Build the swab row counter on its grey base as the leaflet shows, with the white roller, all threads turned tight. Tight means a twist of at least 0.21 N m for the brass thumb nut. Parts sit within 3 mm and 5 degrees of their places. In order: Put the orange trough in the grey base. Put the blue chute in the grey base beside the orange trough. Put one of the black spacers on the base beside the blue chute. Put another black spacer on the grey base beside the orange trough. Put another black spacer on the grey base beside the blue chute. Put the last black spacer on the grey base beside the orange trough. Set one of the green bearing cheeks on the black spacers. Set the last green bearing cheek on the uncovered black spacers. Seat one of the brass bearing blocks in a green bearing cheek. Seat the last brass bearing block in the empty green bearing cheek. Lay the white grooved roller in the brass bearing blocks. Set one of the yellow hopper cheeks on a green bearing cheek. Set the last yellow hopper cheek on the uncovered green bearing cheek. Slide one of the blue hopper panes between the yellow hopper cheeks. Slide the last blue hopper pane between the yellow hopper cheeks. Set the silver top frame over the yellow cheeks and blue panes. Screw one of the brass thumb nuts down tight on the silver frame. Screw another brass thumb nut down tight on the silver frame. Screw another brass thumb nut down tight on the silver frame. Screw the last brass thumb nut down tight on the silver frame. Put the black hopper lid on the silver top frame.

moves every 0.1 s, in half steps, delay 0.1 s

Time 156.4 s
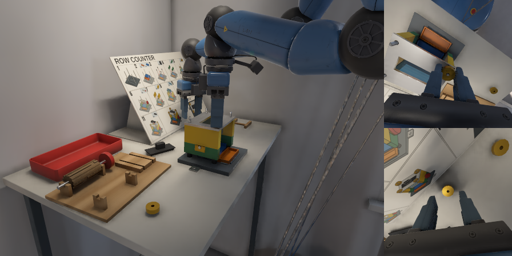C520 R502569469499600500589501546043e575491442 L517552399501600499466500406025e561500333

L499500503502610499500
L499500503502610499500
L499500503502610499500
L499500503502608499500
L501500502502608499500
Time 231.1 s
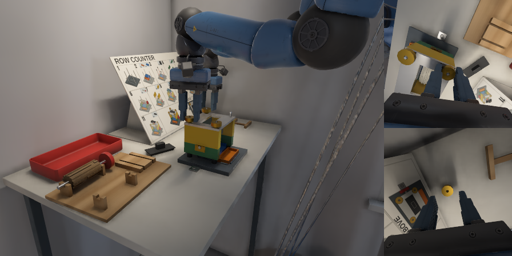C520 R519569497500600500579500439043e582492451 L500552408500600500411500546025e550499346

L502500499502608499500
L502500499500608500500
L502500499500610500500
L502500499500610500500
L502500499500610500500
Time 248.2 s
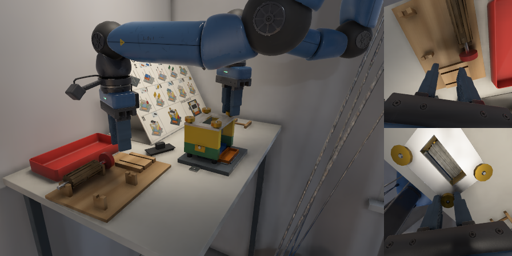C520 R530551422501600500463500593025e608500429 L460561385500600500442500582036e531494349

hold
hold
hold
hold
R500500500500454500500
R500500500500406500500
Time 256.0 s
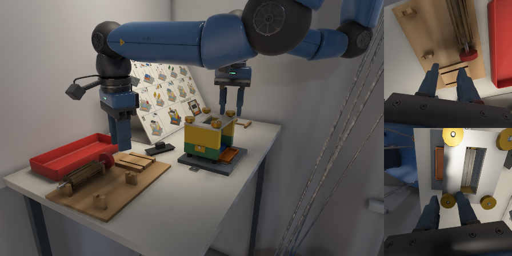C520 R529552421500600500400500494035e609500429 L460561385500600500442500582036e531494349

R500498500499392498500
R500498500499392498500
R500500500500390500500
R500500500500390500500
R502500499500390500500
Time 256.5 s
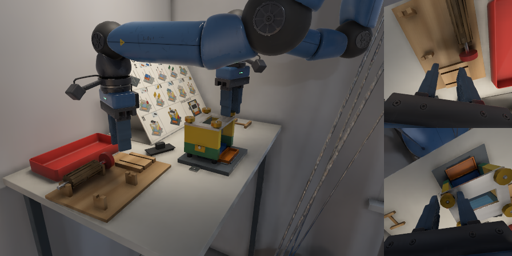C520 R529552421501600500447500415035e608500429 L460561385500600500442500582036e531494349

R502500499500390500500
R500500500500390500500
R500498500500390500500
R500498500500392500500
R500500500500390500500
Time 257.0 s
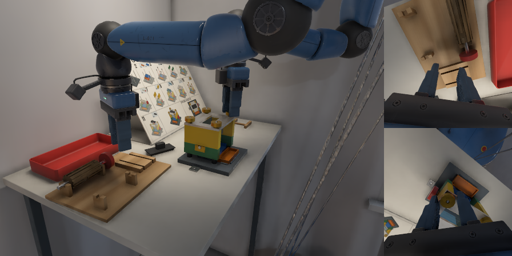C520 R529552421500600500557500418035e608500429 L460561385500600500442500582036e531494349

R500500500500390500500
R500500500500392500500
R500500500500390500500
R500500500500390500500
R500500500500392500500
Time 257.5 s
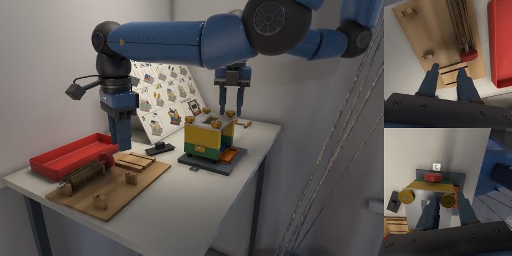C520 R529552421500600500600500499035e608500429 L460561385500600500442500582036e531494349

R500498500500390500500
R500498500500390500500
R502500499500390500500
R502500499500398500494
R501500502500438500500
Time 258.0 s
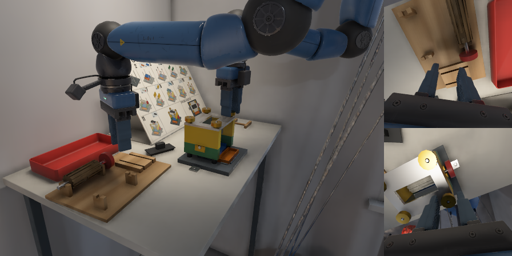C520 R529552421500600500552500585035e608500429 L460561385500600500442500582036e531494349

R500500500500480500494
R500500500
R500498500500500500494
hold
R500498500500500500494
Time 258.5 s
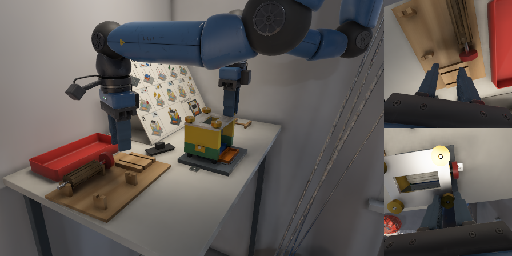C520 R529552422501600500544499590026e608500429 L460561385500600500442500582036e531494349

hold
R500498500500508500494
R500498500500548500500
R500498500500588500500
R500498500500606500500
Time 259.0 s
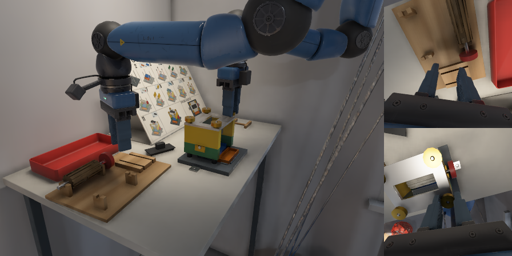C520 R529552422501600500579499561025e608500429 L460561385500600500442500582036e531494349

R500498500500610500500
R500498500500610500500
R500498500500610500500
R500498500500610500500
R500498500500610500500
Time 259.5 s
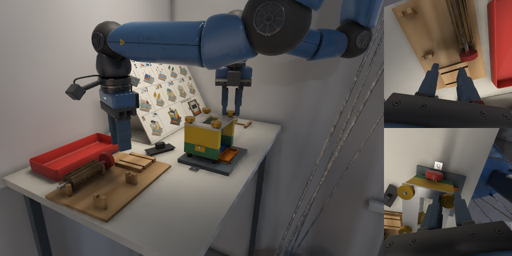C520 R529552422501600500596499471025e608500429 L460561385500600500442500582036e531494349

R500498500500610500500
R500498500502610499500
R500498500502610499500
R500498500500610500500
R500498500500610500500
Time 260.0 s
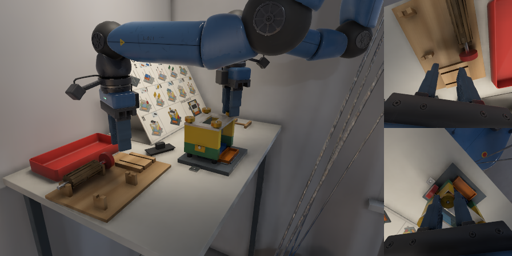C520 R529552422501600500521500402025e608500429 L460561385500600500442500582036e531494349

R500498500500610500500
R500498500500610500500
R500498500502608499500
R500498500502608499500
R500498500500610500500
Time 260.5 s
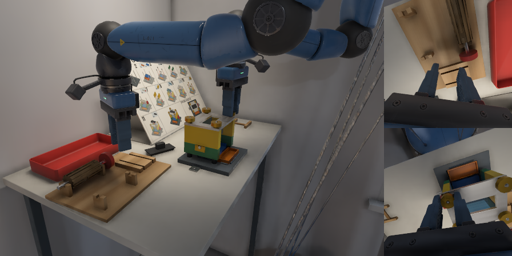C520 R529552422501600500426500433025e608500429 L460561385500600500442500582036e531494349

R500500500500610500500
R500500500502610499500
R500498500502610499500
R500498500500610500500
R500498500500610500500
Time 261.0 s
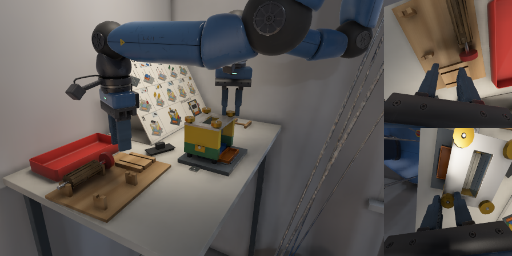C520 R529552422500600500409500542025e609500429 L460561385500600500442500582036e531494349

R500498500500610500500
R500500500500610500500
R500500500500602500510
R500498500500564500500
hold
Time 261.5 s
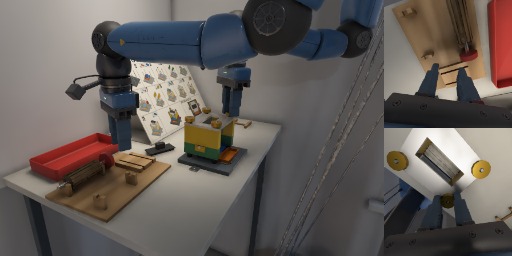C520 R529552422500600500468500595025e609500429 L460561385500600501442500582036e531494349

hold
R500498500500500500500
hold
hold
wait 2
R500500500500454500500
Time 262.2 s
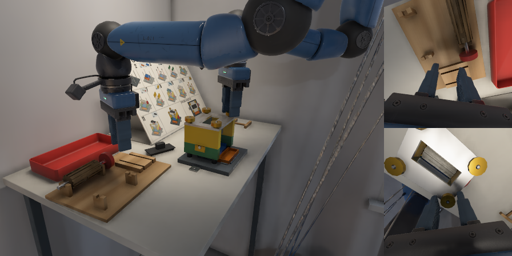C520 R529552422500600500468500595035e609500429 L460561385500600500442500582036e531494349

R500500500500406500500
R500500500500392500500
R502500499500390500500
R502500499500390500500
R500500500500390500500
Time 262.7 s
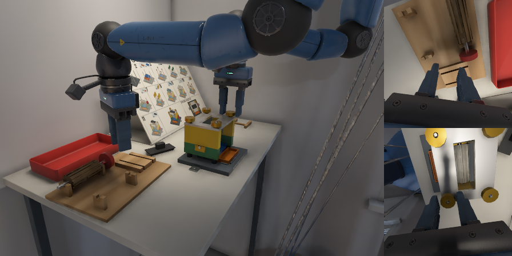C520 R529552422500600500403500526035e609500429 L460561385500600500442500582036e531494349

R500500500500390500500
R500498500500390500500
R500498500500390500500
R500500500500390500500
R500500500500392500500
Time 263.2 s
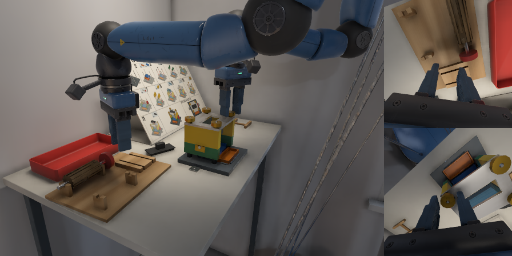C520 R529552422500600500430500428035e608500429 L460561385500600500442500582036e531494349

R500500500500392500500
R502500499500390500500
R502500499500390500500
R500498500500390500500
R500498500500390500500
